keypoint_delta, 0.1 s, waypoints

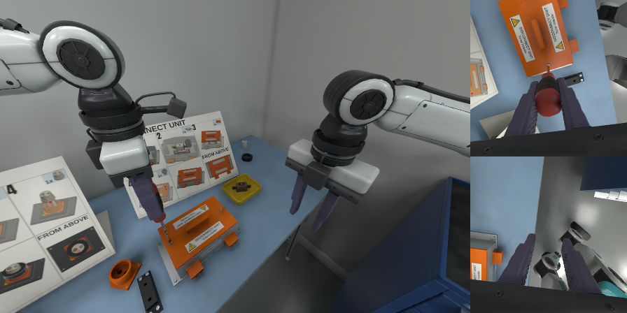R 159 312 217, 0 100 0, 64 0 -76, 42. L -169 267 209, -1 100 -1, 51 0 -86, 29. Base. Camera 1339, 0 57 82, 100 0 0

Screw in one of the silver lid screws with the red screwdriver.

R498499500502501501502500501 L500499500491501528512501471 B500500500
